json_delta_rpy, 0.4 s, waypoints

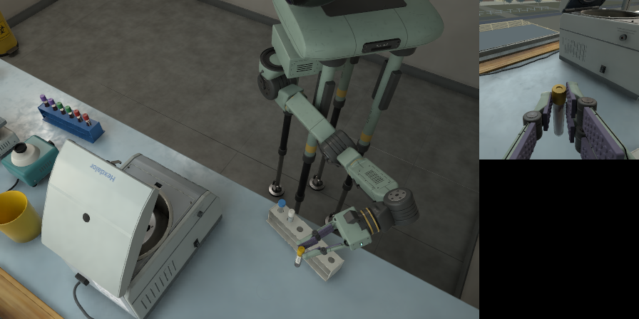R 349 685 171, 93 8 -35, 8 -100 0, 16. Camera 594 1041 1058, -13 -59 -79, -98 22 -1

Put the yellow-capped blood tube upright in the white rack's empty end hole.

{"arm": {"position": {"x": -91.3, "y": -2.8, "z": 6.9}, "rotation": {"roll": 0.0, "pitch": 0.0, "yaw": -0.1}, "grip": 0.00}}
